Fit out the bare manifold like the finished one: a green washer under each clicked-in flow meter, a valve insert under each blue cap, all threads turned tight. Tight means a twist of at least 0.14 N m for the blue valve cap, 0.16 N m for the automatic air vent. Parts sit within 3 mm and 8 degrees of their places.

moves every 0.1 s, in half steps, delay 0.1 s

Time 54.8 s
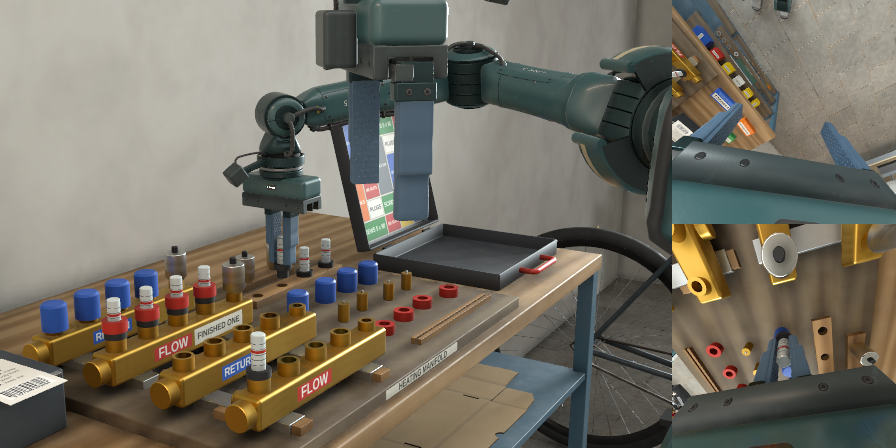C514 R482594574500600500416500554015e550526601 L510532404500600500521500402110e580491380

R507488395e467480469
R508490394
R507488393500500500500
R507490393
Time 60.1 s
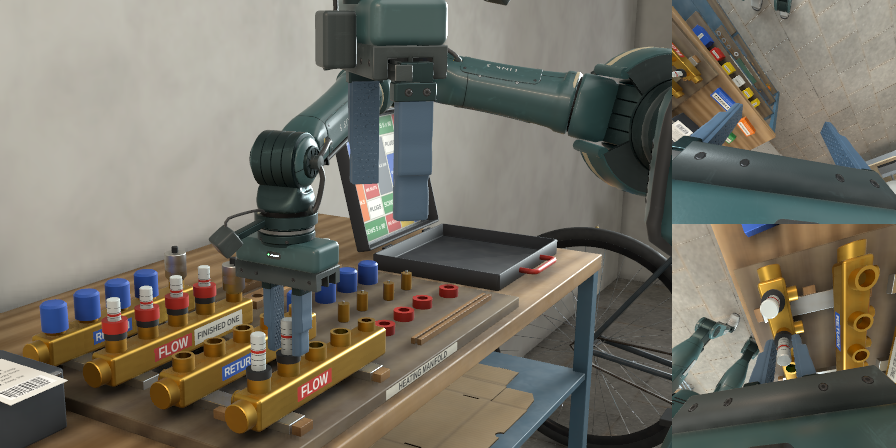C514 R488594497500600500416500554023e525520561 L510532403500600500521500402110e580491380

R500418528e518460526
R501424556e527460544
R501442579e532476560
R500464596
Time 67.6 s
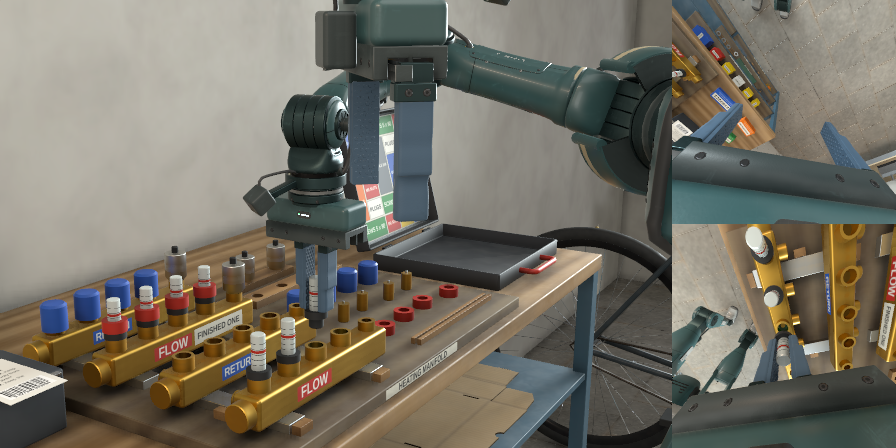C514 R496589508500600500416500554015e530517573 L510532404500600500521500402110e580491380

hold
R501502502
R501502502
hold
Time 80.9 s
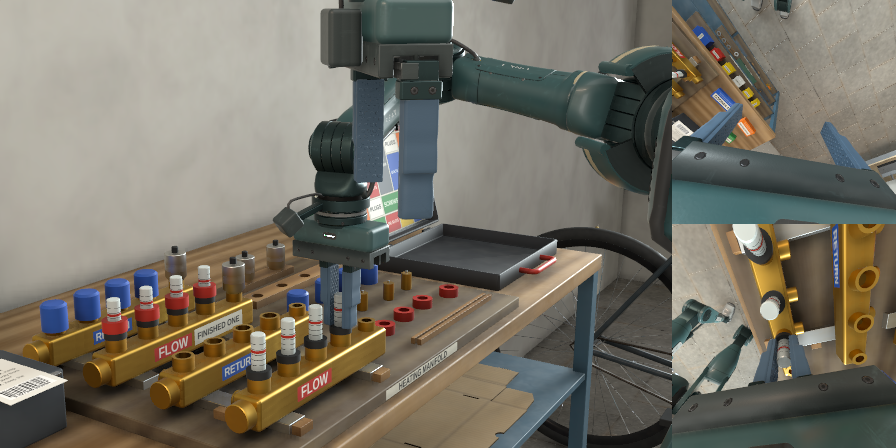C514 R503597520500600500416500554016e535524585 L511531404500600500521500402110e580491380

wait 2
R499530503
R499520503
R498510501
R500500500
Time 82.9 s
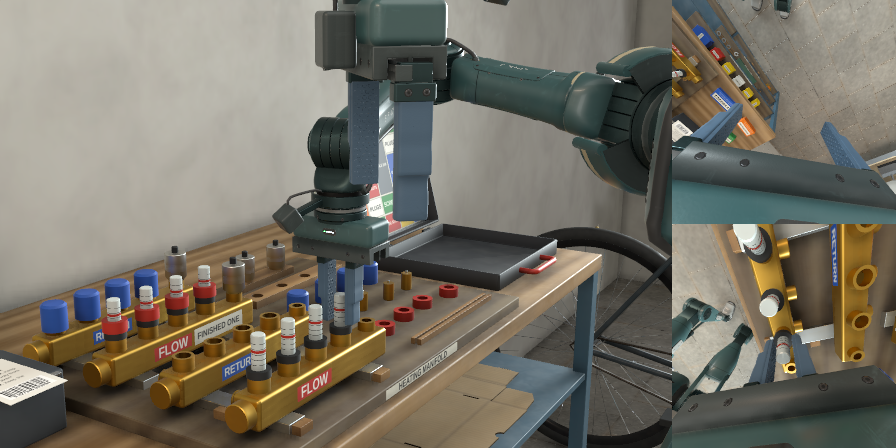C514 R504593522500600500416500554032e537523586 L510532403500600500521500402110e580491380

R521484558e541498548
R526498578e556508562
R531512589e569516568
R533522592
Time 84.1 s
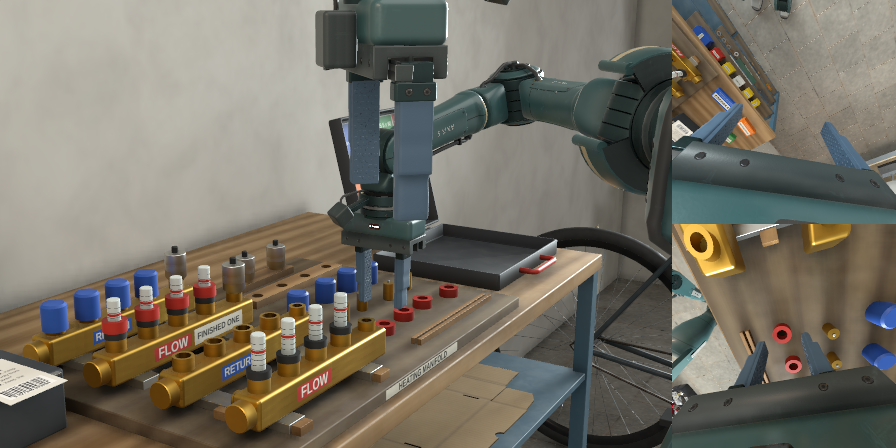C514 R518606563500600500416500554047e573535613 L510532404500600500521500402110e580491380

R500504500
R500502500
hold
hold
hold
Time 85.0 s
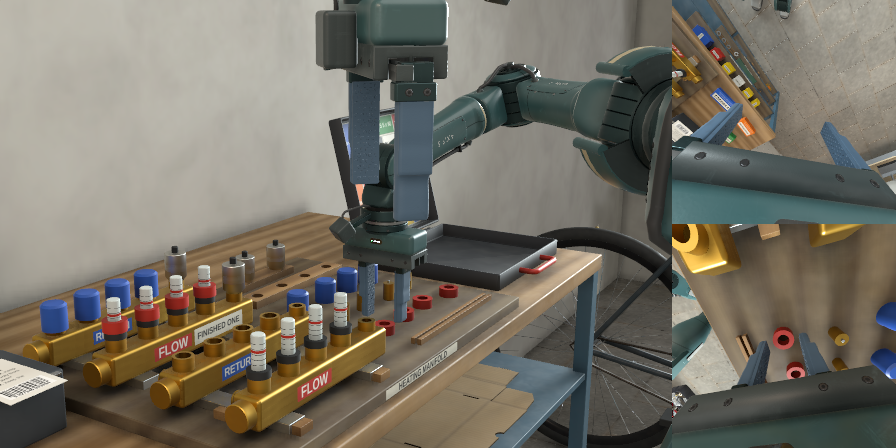C514 R519613563500600500416500554039e571536613 L510532404500600500521500402110e580491380

R500520500
R500508500
hold
hold
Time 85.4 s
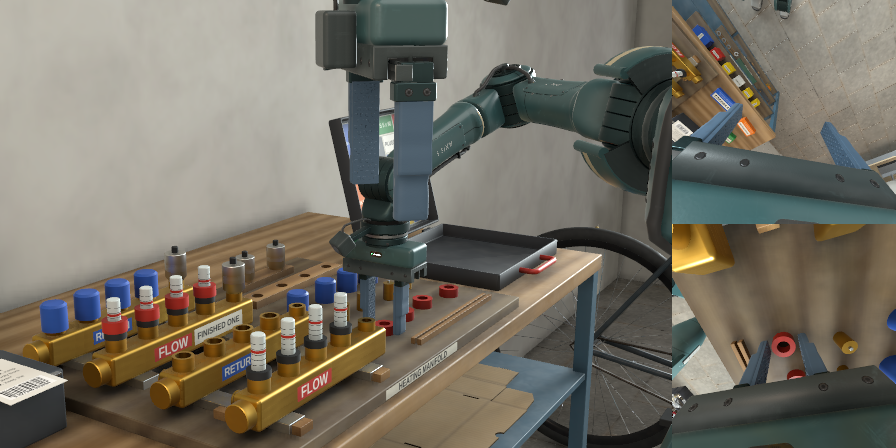C514 R519615563500600500416500554039e570536612 L510532404500600500521500402110e580491380

R500500500500500500488
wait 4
R500500500500500500497
R500500500500500500497
R500500500500500500497
R500500500500500500497
R500496500500500500497
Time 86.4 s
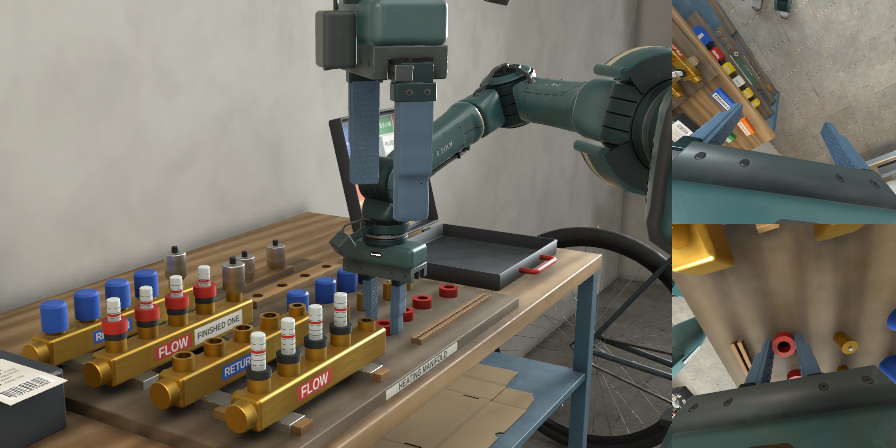C514 R519615563500600500416500554030e570536612 L510532404500600500521500402110e580491380

R501476497500500500497
R498452492500500500497
R489430478500500500497
R482416462500500500497
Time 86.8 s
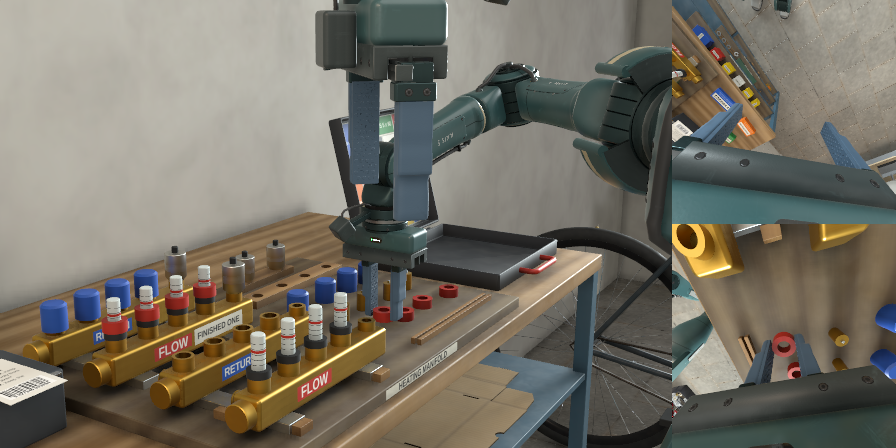C514 R517603559500600500416500554030e570535612 L510532404500600500521500402110e580491380

R473416444500500500497
R465428430500500500497
R459444422500500500497
R457454414500500500497
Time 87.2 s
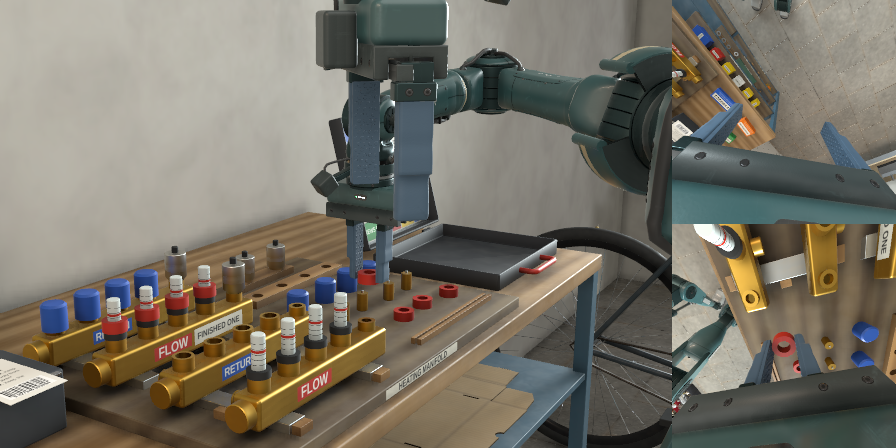C514 R510588544500600500416500554030e557528605 L510532404500600500521500402110e580491380

R456462408500500500497
R456470408500500500497e426464428
R453476407500500500497e432464422
R453482407500500500497
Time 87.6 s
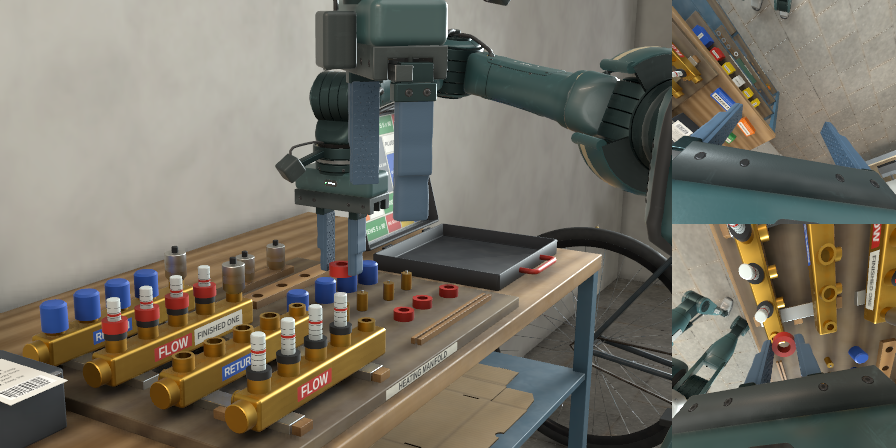C514 R501582526500600500416500554030e540521589 L510532404500600500521500402110e580491380

R454486404
R453490402498500501497
R451494404
R453498407498500501497
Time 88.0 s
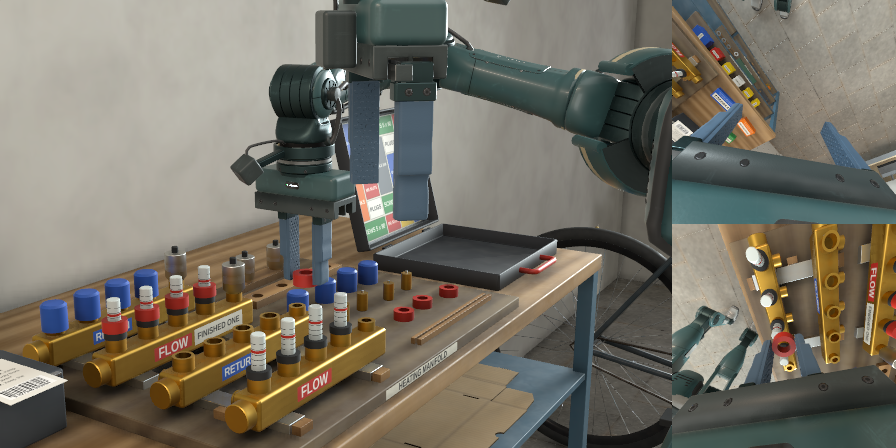C514 R489580502501600500416500555030e528518569 L510532404500600500521500402110e580491380

R455500410499500503497
R459504417501500502497
R470506439500500500497
R480508463498500501497
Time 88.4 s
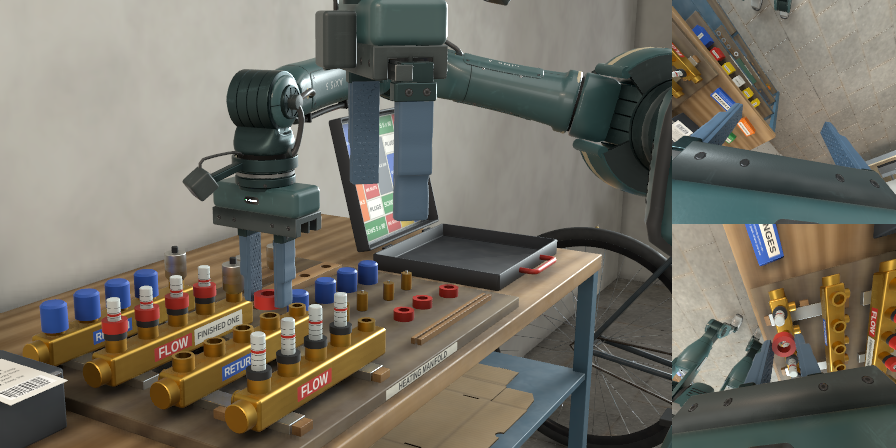C514 R482581487501600501416500555030e522520550 L510532403500600500521500402110e580491380

R489508486498500501497
R496506498500500500497
R500504500501500502497
R501504502499500503497
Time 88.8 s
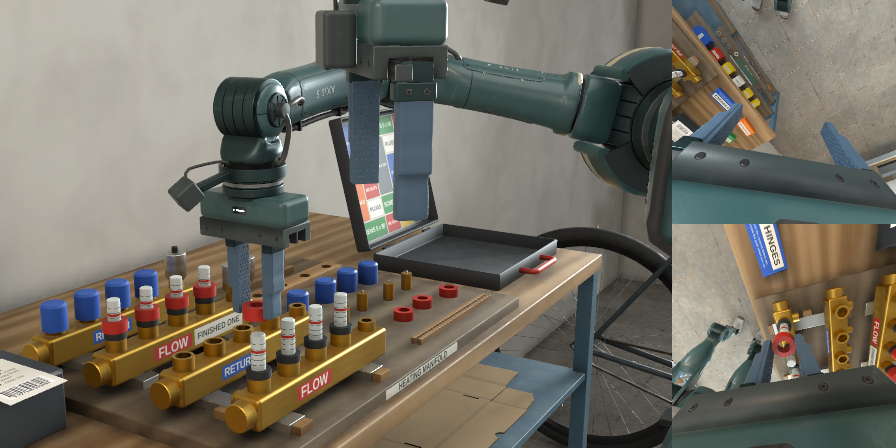C514 R481582485500600500416500554030e522521547 L510532404500600500521500402110e580491380

R499502503498500501497
R499500503500500500497
hold
hold
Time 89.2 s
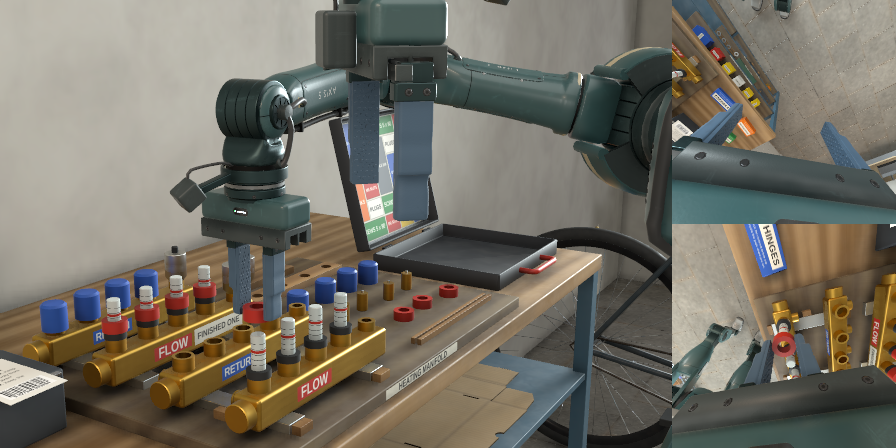C514 R481582485500600500416500555030e522521548 L510532404500600500521500402110e580491380

R500510500
R498522501
R498532501
R498534501
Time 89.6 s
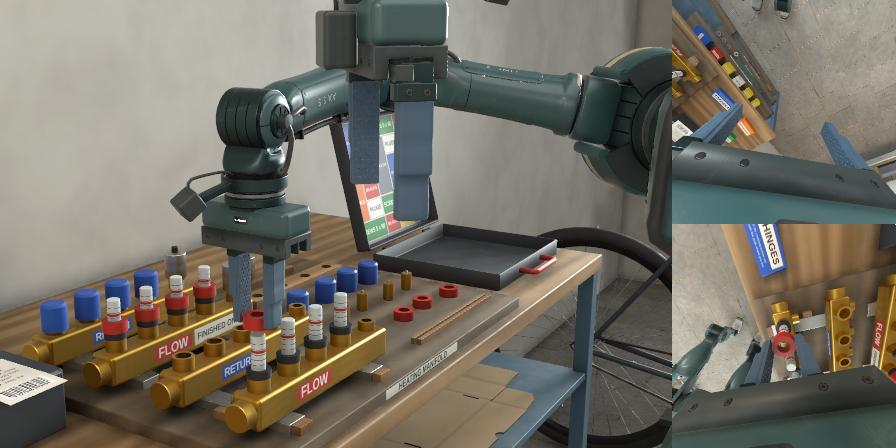C514 R480586485500600500416500555030e522523548 L510532404500600500521500402110e580491380

R500534500500500500497
R501538502
R500534500
R500532500
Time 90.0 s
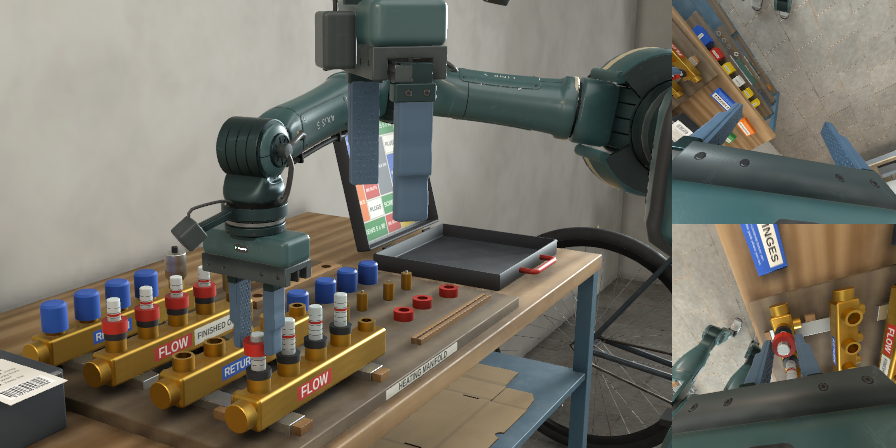C514 R481595485500600500416500555030e521527548 L510532404500600500521500402110e580491380

R500522500
hold
R500502500
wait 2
R500500500500500500510
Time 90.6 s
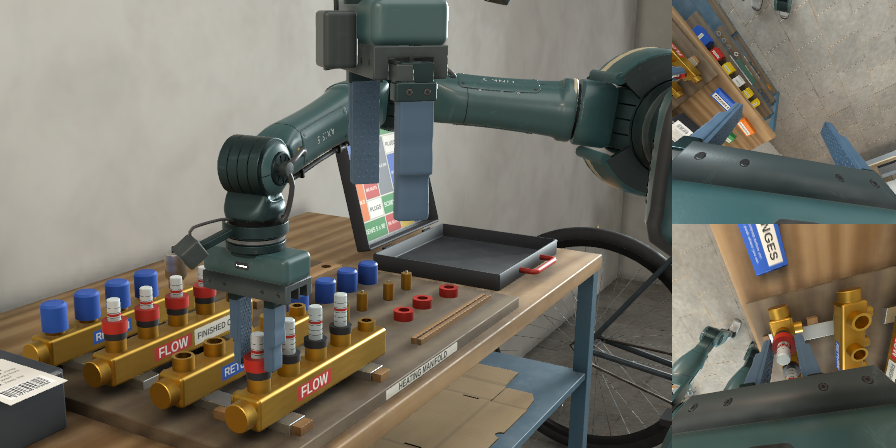C514 R481596485500600500416500555030e521528547 L510532404500600500521500402110e580491380

R500500500500500500508
hold
hold
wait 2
R501476502e502484503
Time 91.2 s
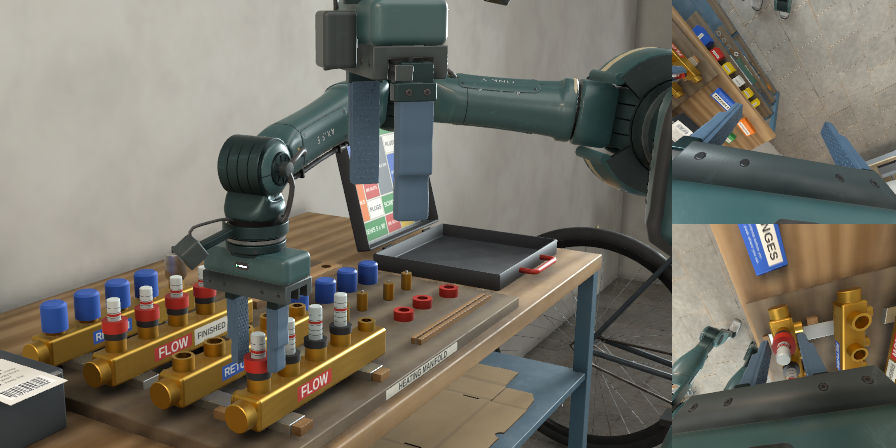C514 R481596485500600500416500555038e521528547 L510532404500600500521500402110e580491380

R502452508500500500509e506466510
R513436525e509462530
R524436544e514468554
R533448566e520470572
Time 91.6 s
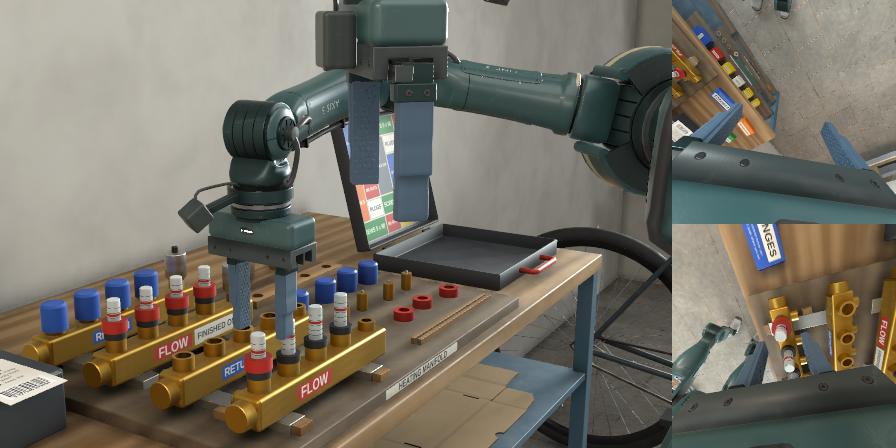C514 R483584491499600500416499554047e523521554 L510532403500600500521500402110e580491380

R541466583
R545486590
R547500593
R546510596
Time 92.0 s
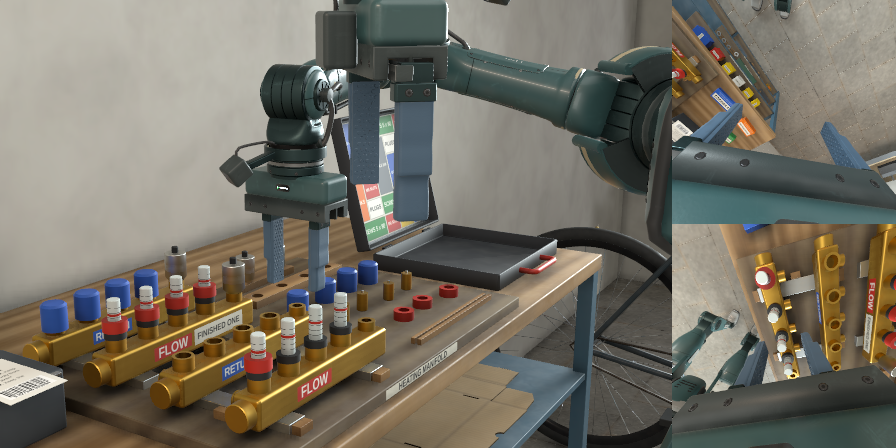C514 R494580512499600500416499555047e531518575 L510532404500600500521500402110e580491380

R544516592
R546522591
R546526591
R546528591
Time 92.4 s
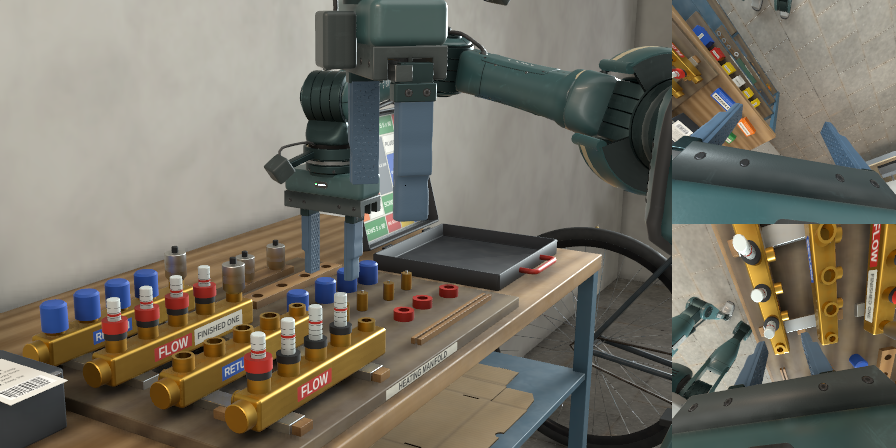C514 R504585532499600500416500555047e543523593 L510532404500600500521500402110e580491380

R545530590
R544532588
R544536588
R544538588
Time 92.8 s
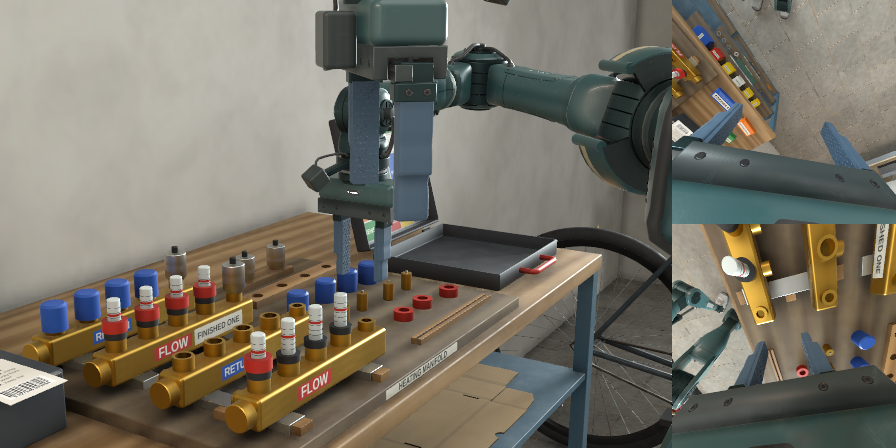C514 R514592552499600500416500554047e560530608 L510532404500600500521500402110e580491380

R543538586
R545540585
R544542583
R537536573
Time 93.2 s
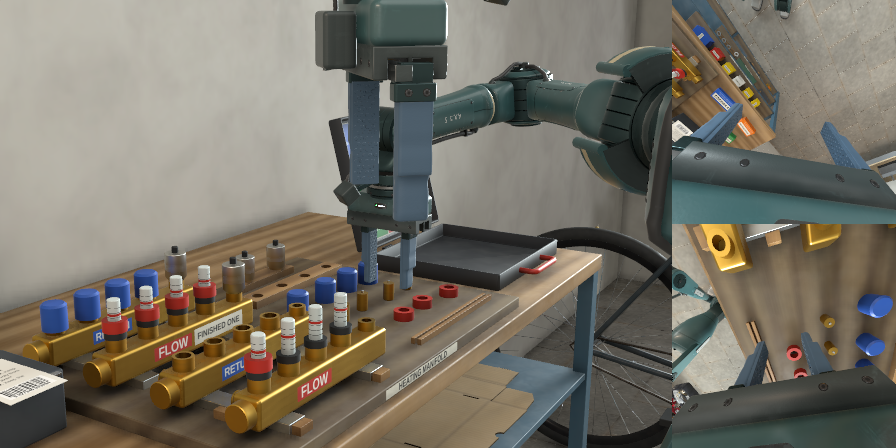C514 R522600568499600500416500554047e581537615 L510532404500600500521500402110e580491380

R530532561e563522508
R519524540e540518504
R509516518
R502510508
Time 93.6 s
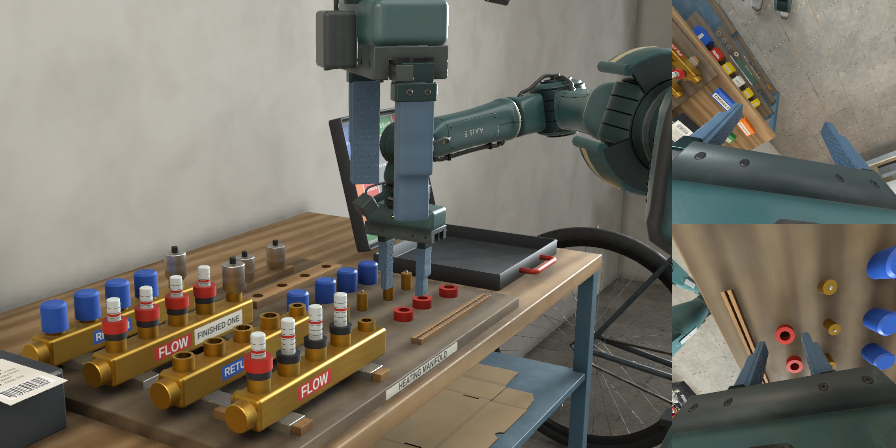C514 R527605577499600500416500554047e590541617 L510532404500600500521500402110e580491380

R499506503
R500504500
hold
hold
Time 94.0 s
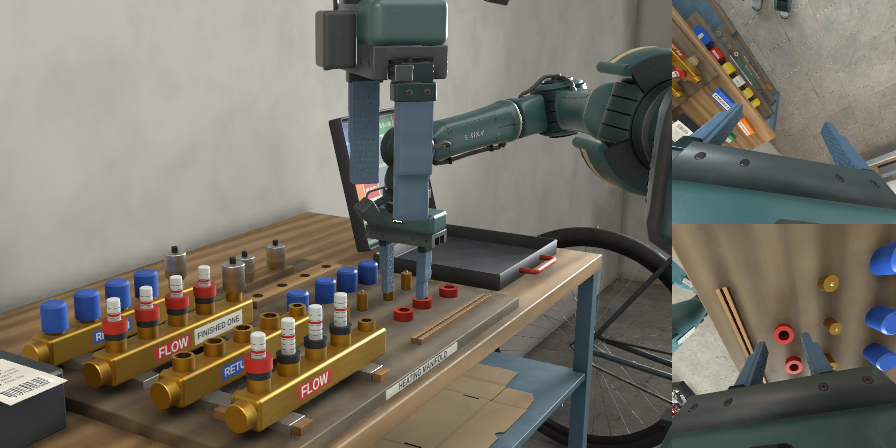C514 R527606578499600500416500555047e591541617 L510532404500600500521500402110e580491380

hold
R499516498
R499534498500500500492
R500538500
R500532500
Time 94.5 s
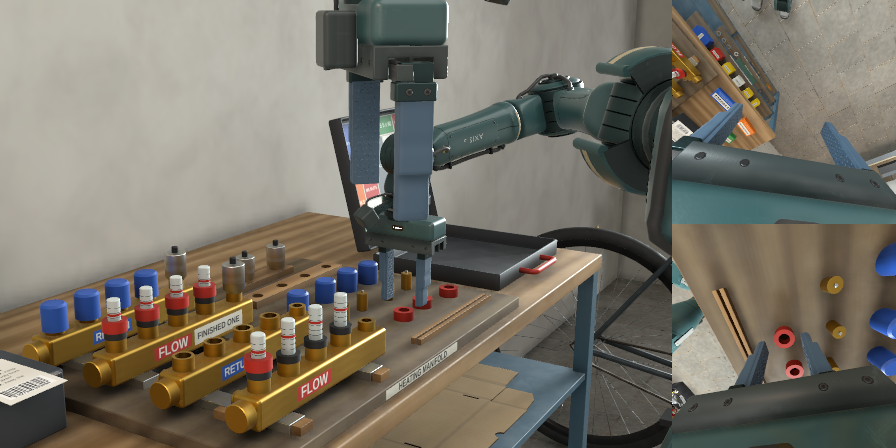C514 R527612577500600500416500554039e589540617 L510532404500600500521500402110e580491380

R500518500500500500500
R500508500
hold
hold
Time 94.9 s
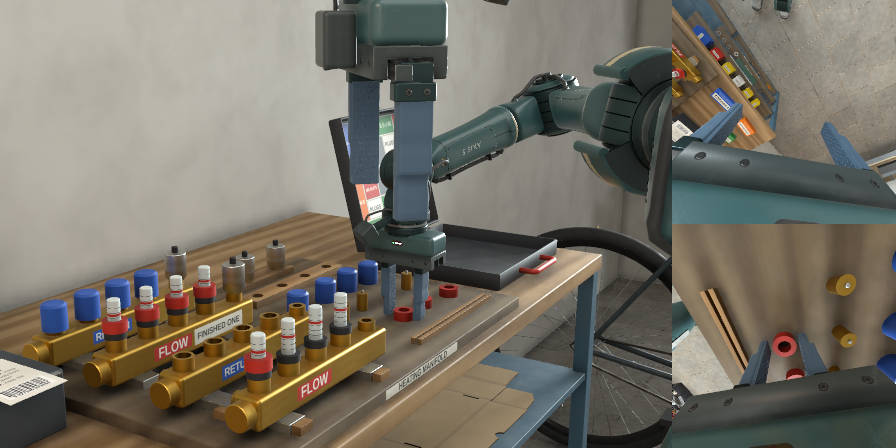C514 R527615577500600500416500554039e588540617 L510532404500600500521500402110e580491380

R500500500500500500488
hold
hold
hold
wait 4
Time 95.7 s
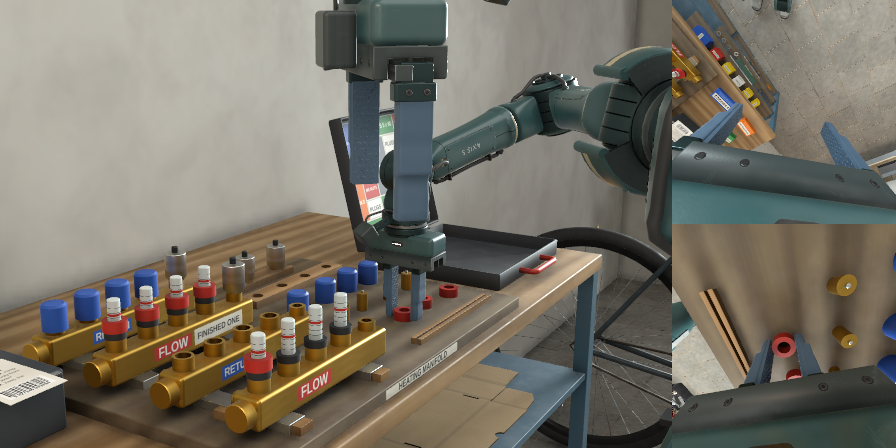C514 R527615577500600500416500554030e588540617 L510532404500600500521500402110e580491380

hold
R500500500500500500496
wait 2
R498476497
R495452489
R485434467
R474428446
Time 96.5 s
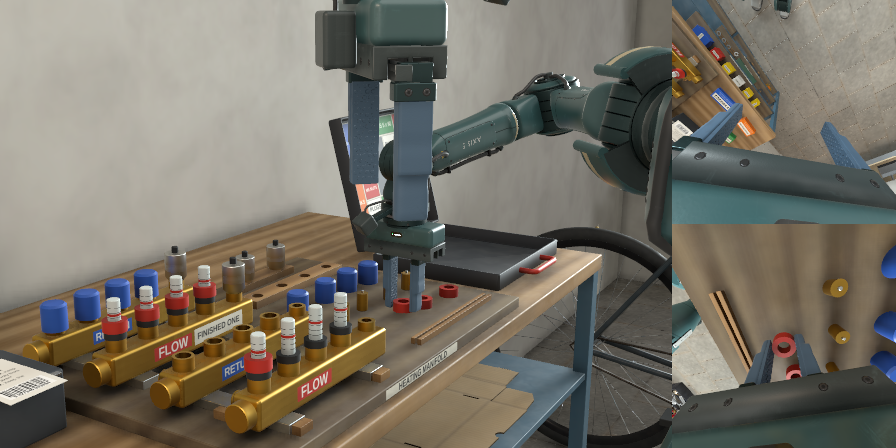C514 R526608575500600500416500555030e586539616 L510532404500600500521500402110e580491380

R465432430
R461442421
R458452415
R457458409e408456460
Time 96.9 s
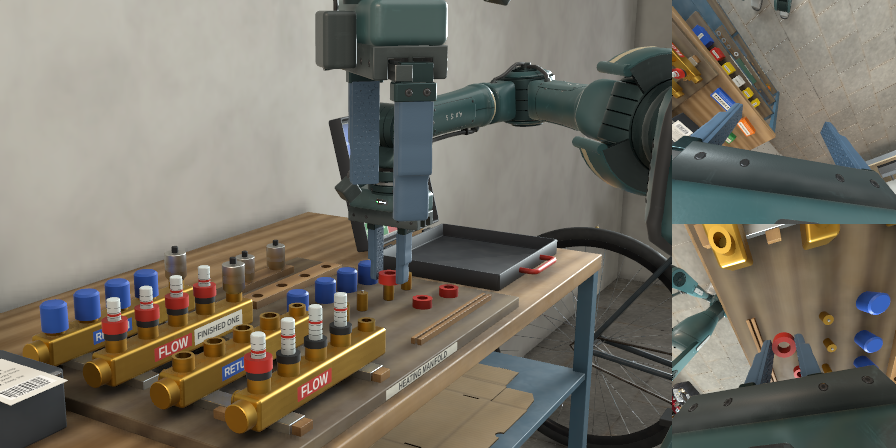C514 R517593557500600500416500554030e569533612 L510532404500600500521500402110e580491380

R456464408
R456468408
R456474408
R455476406
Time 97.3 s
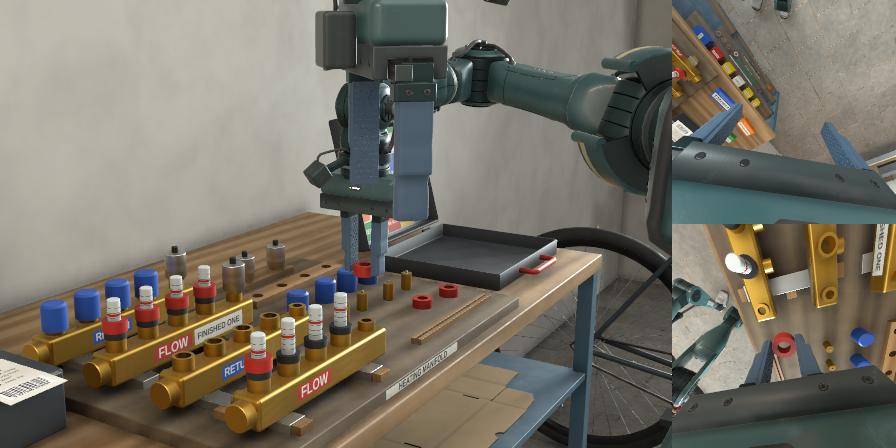C514 R507586537500600501416500554030e549524599 L510532404500600500521500402110e580491380

R455478406
R454480404e434474418
R455484406e442478416
R455488406e449482412
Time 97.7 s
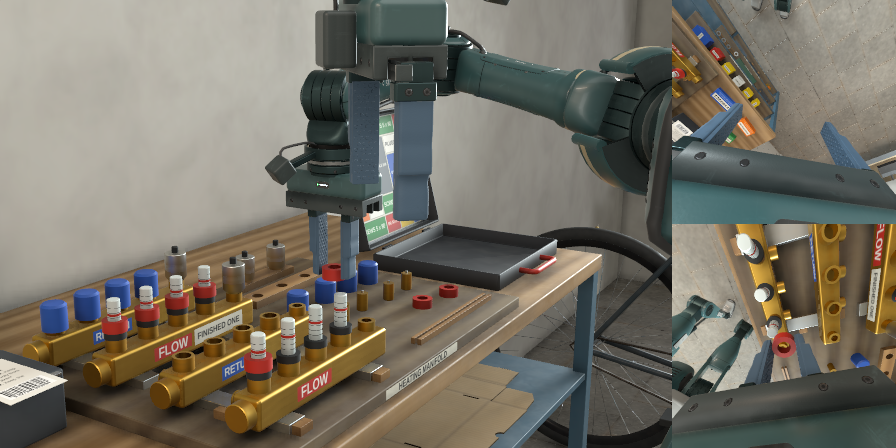C514 R499582519501600501416500554030e534519581 L510532404500600500521500402110e580491380

R457492409
R461496416
R472502438
R483508464
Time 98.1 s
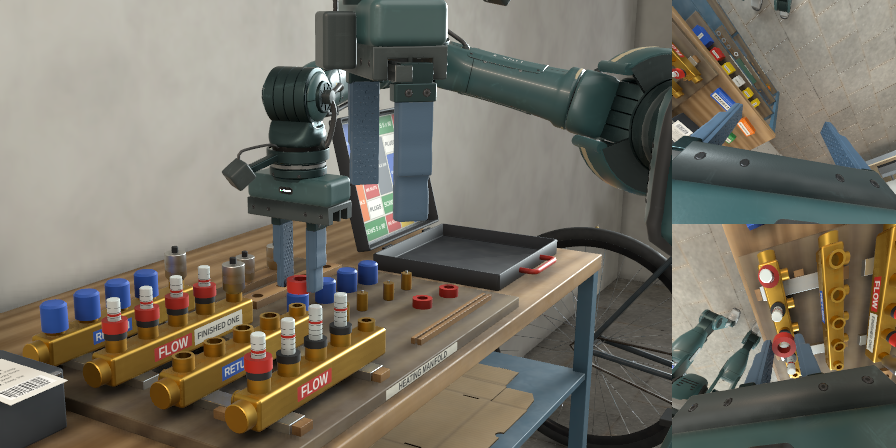C514 R490580500501600501416500554030e526518563 L510532403500600500521500402110e580491380

R492510486
R496508498
R498504501
hold
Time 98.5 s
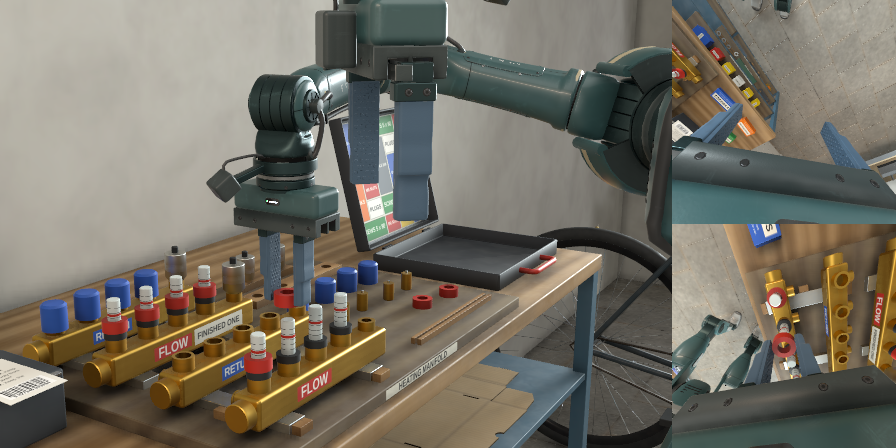C514 R488582497500600500416500554030e525519561 L510532404500600500521500402110e580491380

hold
R501512502
R499524503
R498532501
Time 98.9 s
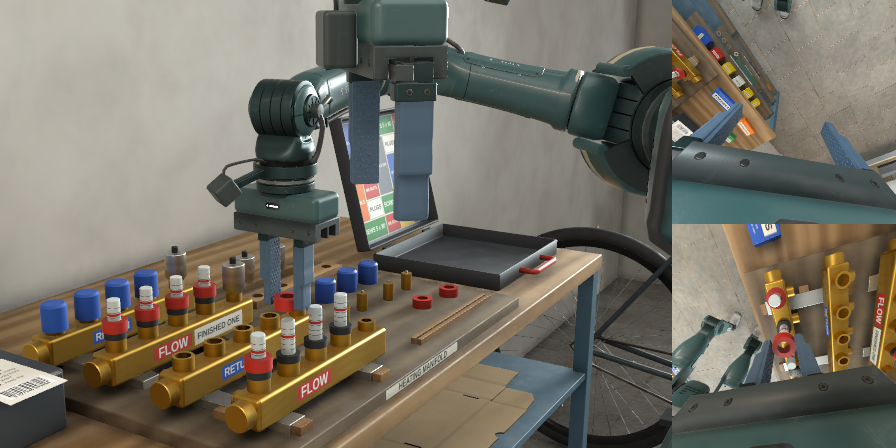C514 R488585497500600500416500554030e525520561 L510532404500600500521500402110e580491380

R500534500
R500534500
R500536500
R500534500
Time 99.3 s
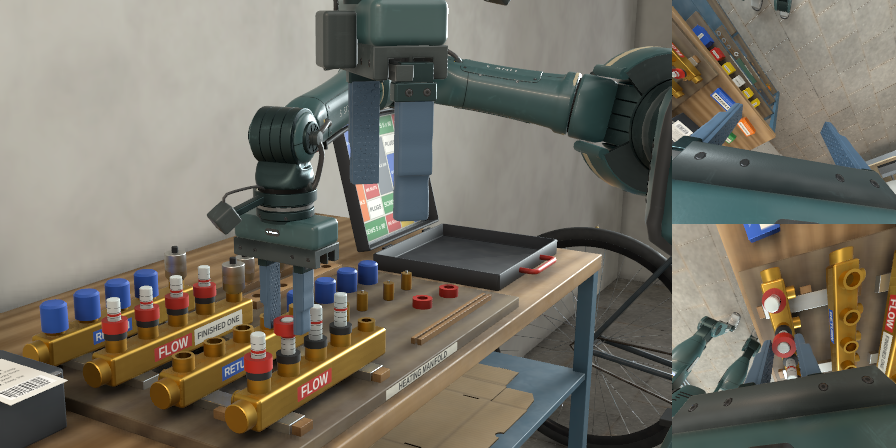C514 R488593497500600500416500554030e524524561 L510532404500600500521500402110e580491380

R500532500
R500522500
hold
R500504500
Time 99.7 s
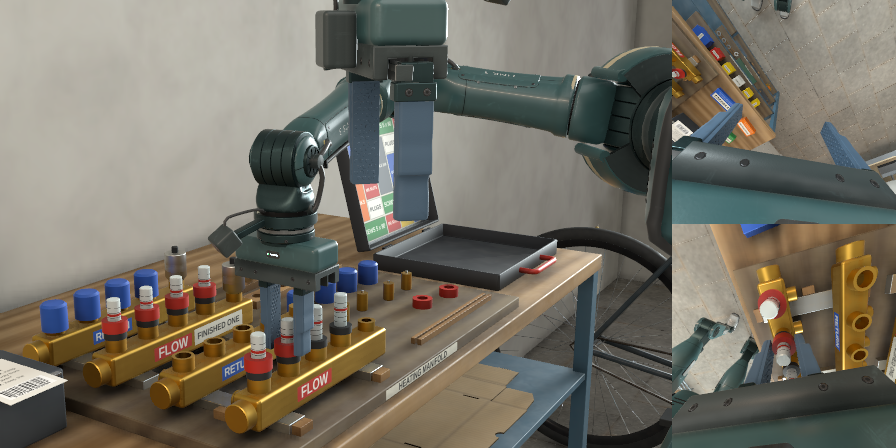C514 R488597497500600500416500554030e524526561 L511532404500600500521500402110e580491380

hold
hold
R500502500500500500510
R500502500500500500508
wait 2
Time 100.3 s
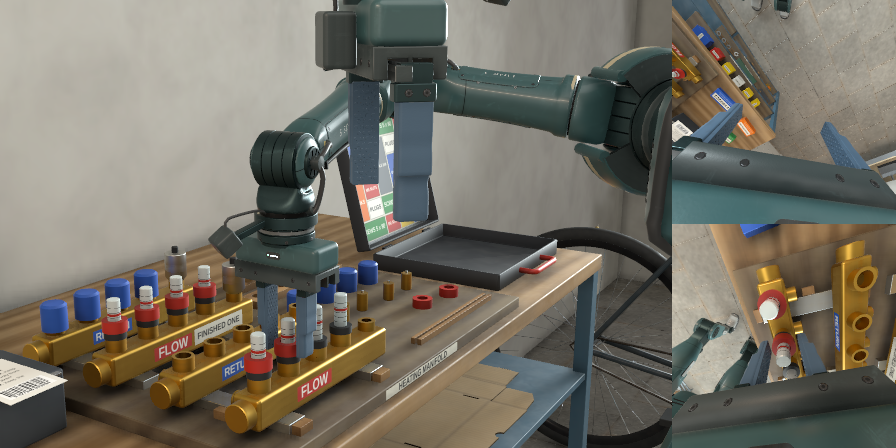C514 R488597497500600500416500554038e524526561 L510532404500600500521500402110e580491380

R500498500
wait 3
R501476502
R505452509500500500509
R514436527
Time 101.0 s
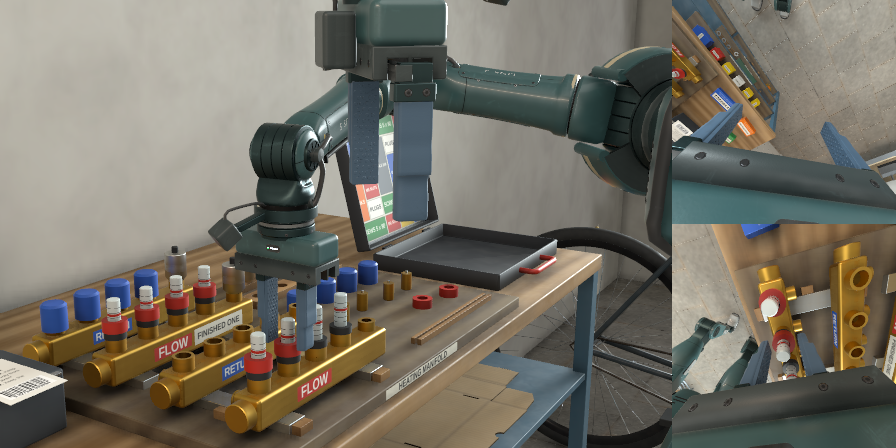C514 R488592497500600500416500554039e524523562 L510532404500600500521500402110e580491380

R524434547
R534448568e535472570
R542468585e545480582
R545488594
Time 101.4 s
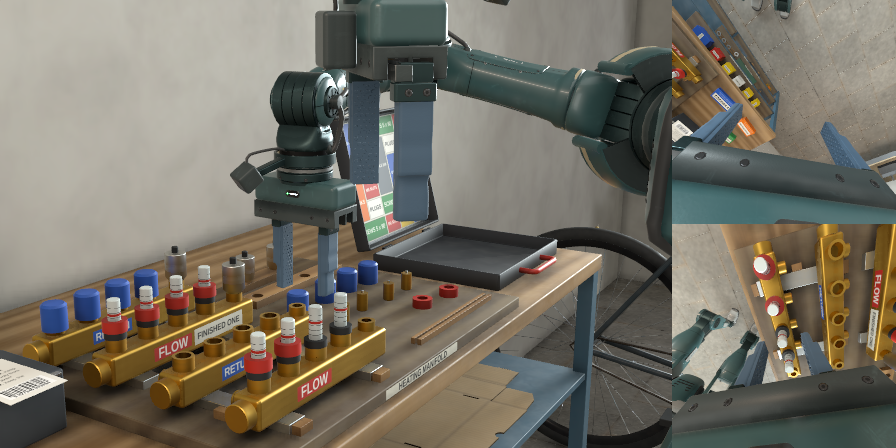C514 R495580511499600500416499555047e532518577 L510532404500600500521500402110e580491380

R548500595
R548510595
R546516596
R544522592
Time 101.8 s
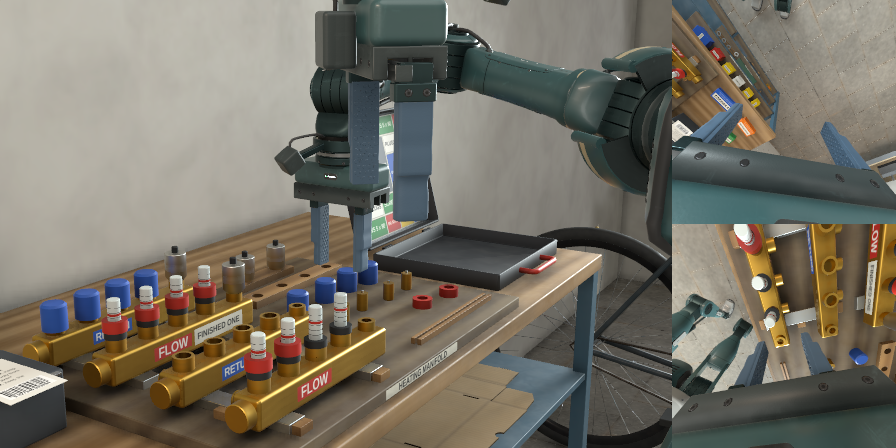C514 R506582532499600500416499554047e546522596 L510532404500600500521500402110e580491380

R546524591
R546526591
R546530591
R546534591501500497500
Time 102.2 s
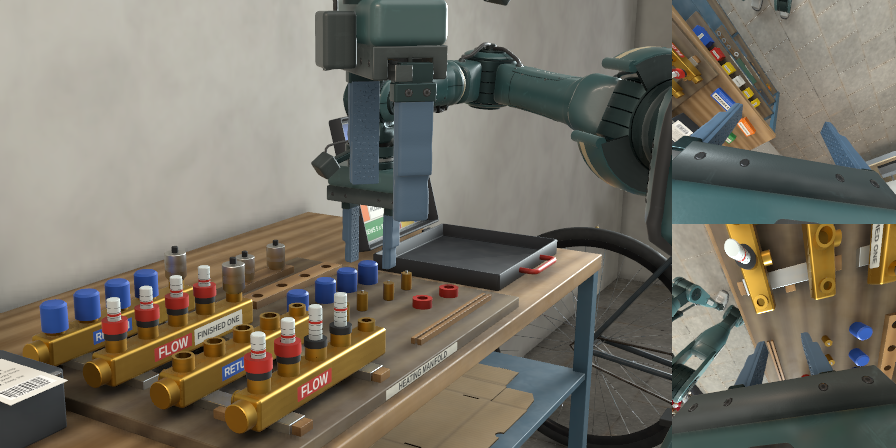C514 R516588553499600500416499554047e565531610 L510532404500600500521500402110e580491380

R544534588
R544536588
R544538588
R544540588e596536512
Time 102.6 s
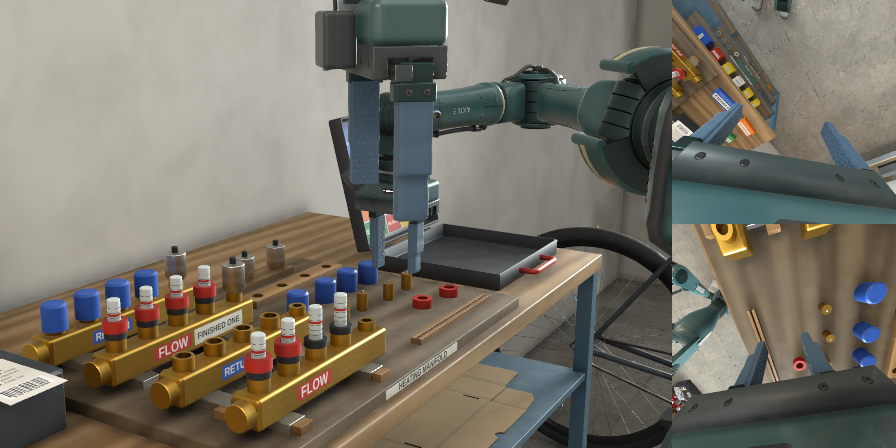C514 R527597574500600500416500554047e586539616 L510532404500600500521500402110e580491380

R543540586e588536503
R538538578e579530499
R532534565
R521526543
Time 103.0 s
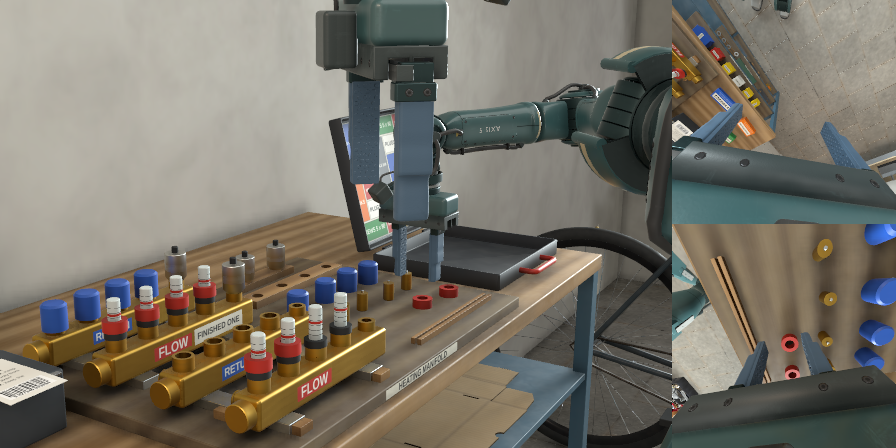C514 R535604590500600500416500554047e604546616 L510532404500600500521500402110e580491380

R511516522
R505510509
R501506502
hold
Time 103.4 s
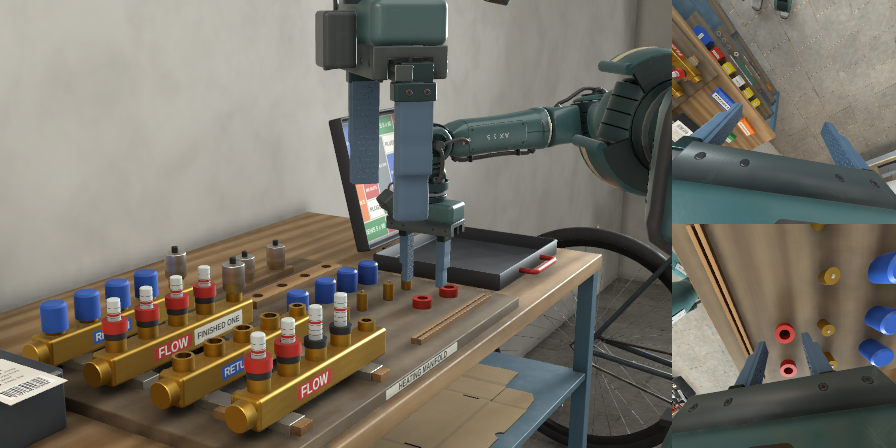C514 R536606592500600500416500554047e606546616 L510532404500600500521500402110e580491380

hold
hold
R498518501
R496536500500500500492
R497538499
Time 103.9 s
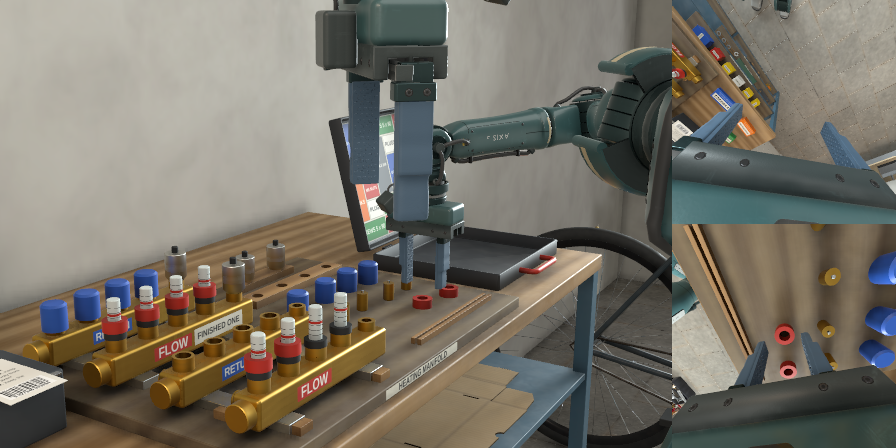C514 R535610592500600500416500554047e605545616 L510532404500600500521500402110e580491380

R500530500
R500520500
R500510500e502508499
Re502508499
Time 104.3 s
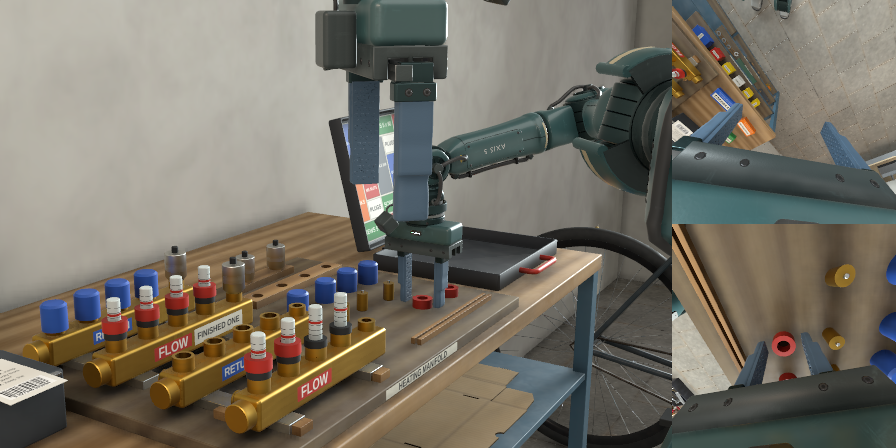C514 R535615592500600500416500554039e604545616 L510532404500600500521500402110e580491380

hold
hold
R500498500500500500488
R500500500
